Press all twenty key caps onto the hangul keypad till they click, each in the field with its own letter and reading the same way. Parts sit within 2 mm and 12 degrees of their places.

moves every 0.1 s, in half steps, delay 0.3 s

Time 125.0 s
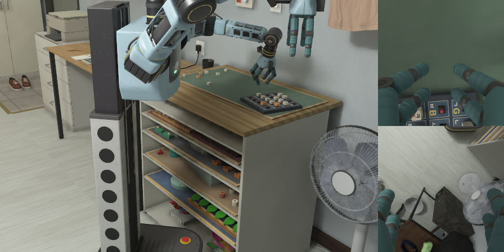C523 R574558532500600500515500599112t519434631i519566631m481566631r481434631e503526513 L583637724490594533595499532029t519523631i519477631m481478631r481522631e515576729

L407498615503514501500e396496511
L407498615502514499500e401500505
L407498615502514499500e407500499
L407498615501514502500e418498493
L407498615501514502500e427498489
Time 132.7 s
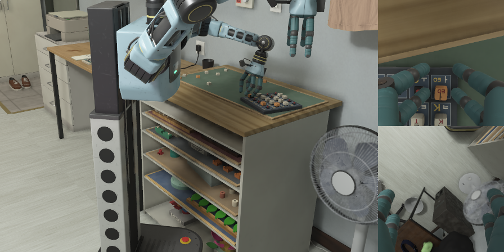C523 R574558532500600500515500599112t519434631i519566631m481566631r481434631e503526513 L566644696469594486460500591028t519522631i519478631m481478631r481522631e512577730

L486502529
L491514518
L496520508
L498522501
L498520501m500501501
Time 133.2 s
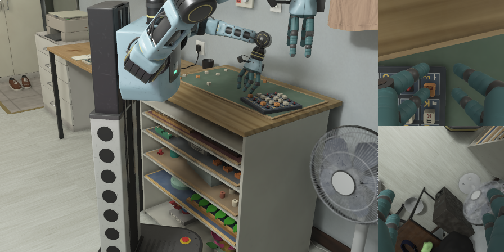C523 R574558532500600500515500599112t519434631i519566631m481566631r481434631e503526513 L564641701469594486460500591028t519522631i519478631m481478631r481522631e509576731

hold
hold
Lm500498503
hold
L498514504
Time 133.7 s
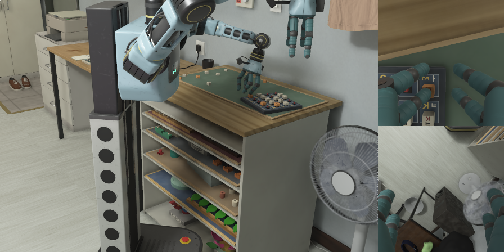C523 R574558531500600500515500599112t519434631i519566631m481566631r481434631e503526513 L564643701471594485460502592028t519522631i519478631m481480629r481522631e509576731

L498502504m500497504
L496486508
L485472520m500497503
L470464538502496503500m500498502
L448468565501494502500m500500499
L429482588499490503500m500501498
Re503500501 L418494607499490503500e409502512
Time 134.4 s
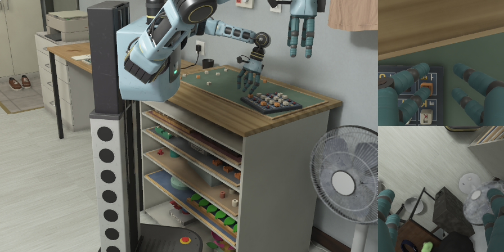C523 R575558532500600500515500599112t519434631i519566631m481566631r481434631e503526514 L564641702470594486460501592028t519522631i519478631m481477633r481522631e507576732

L412498619499488503500m500501499
L408500624501488502500
L404500625501488502500
L406502621501488502500
L411506614501488502500e446500491
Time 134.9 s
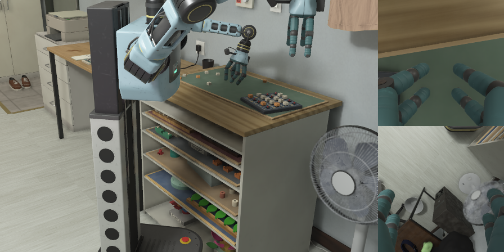C523 R574558532500600500515500599112t519434631i519566631m481566631r481434631e503526513 L549637722470594483454501589028t519522631i519478631m481478631r481522631e490575734

L424518601501490502500e467504494
L437530582501492502500
L455540558
L468542539
L483538521503498501500
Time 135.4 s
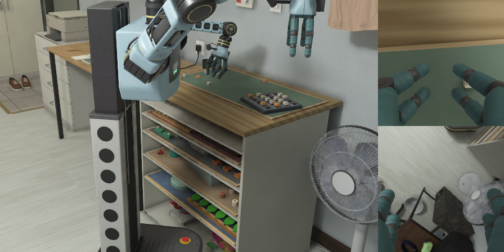C523 R574558532500600500515500599112t519434631i519566631m481566631r481434631e503526513 L530638748471593480445501584028t519522631i519478631m481478631r481522631e475575733

L491532508
L497524502
L499516498
hold
hold
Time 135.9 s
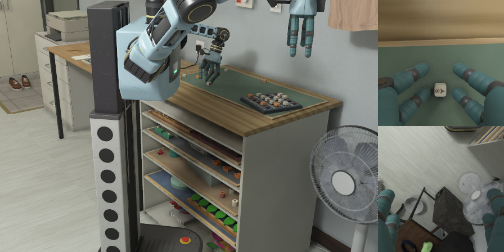C523 R574558532500600500515500599112t519434631i519566631m481566631r481434631e503526513 L523647756471593479443500582028t519522631i519478631m481478631r481522631e474575733

hold
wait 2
L498500497t500495500i500504500m500506500r500495500
L499500496502500496500
Lt500495500i500504500
L499500498t500495500i500504500m500506500r500495500
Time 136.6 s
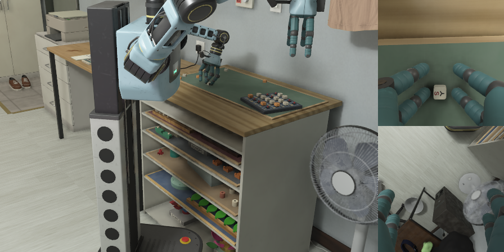C523 R574558532500600500515500599112t519434631i519566631m481566631r481434631e503526513 L523649756471593480443500582028t519522631i519478631m481478631r481522631e475576733

Lt500495500i500504500m500506500r500495500
Lt500495500i500504500m500506500
Lt500495500i500504500m500501499r500501500
L497498499t500495500i500504500r500501500
L497488499t500495500i500504500
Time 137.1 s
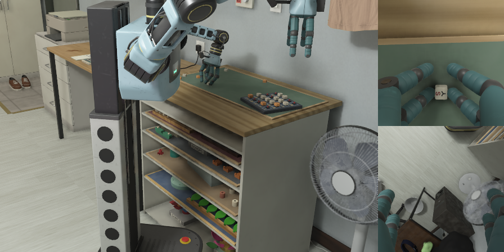C523 R574558532500600500515500599112t519434631i519566631m481566631r481434631e503526513 L524650756472594480443500582014t519514631i519484631m481485632r481516631e474575733

L501474497500502500500t500495500i500504501
L513456487500512500500t500495500i500504501e503502501
L528444471500524500500i500505500
L552444452500542500500i500506500
L571452434500558500500t500497498i500506497m500505498r500493498
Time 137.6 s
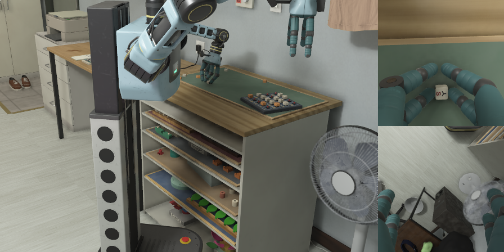C523 R574558532500600500515500599112t519434631i519566631m481566631r481434631e503526513 L524647756472594481444500583001t519507631i519489631m481485631r481517631e473575733

L589470422500572500500t500494497i500509495m500509497r500489496
L599486415500578500500t500497498i500504497m500505499r500494498
L604496411500582500500i500504498
L606498407500582500500
L609498408500582500500
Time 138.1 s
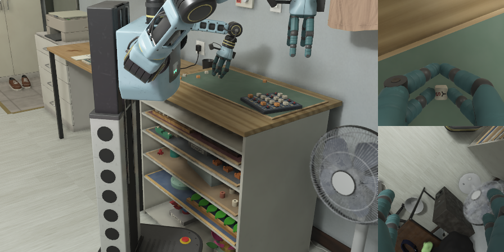C523 R574558532500600500515500599112t519434631i519566631m481566631r481434631e503526513 L538637744467594493479500598000t519504631i519492631m481486631r481515631e480574734

L609498408500582500500t500497499m500505498
L609498408499582498500
L609498408499582498500
Re503502501 L606498410499580498500t500498499i500504498e605500455
L602498415499576498500
